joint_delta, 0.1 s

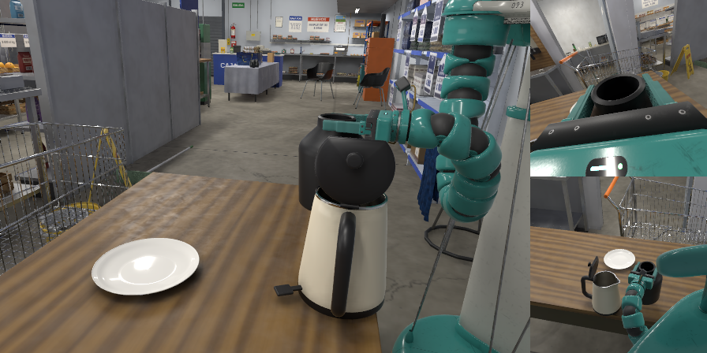R joints -37 7 -3 32 -94 -29 31, 593 -190 277, 60 -80 -1, -80 -60 0, 80. Torso joints 572. Camera 1170 388 431, -54 -77 -33, -82 57 3

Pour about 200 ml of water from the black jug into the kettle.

R457497502504485498491490 T501
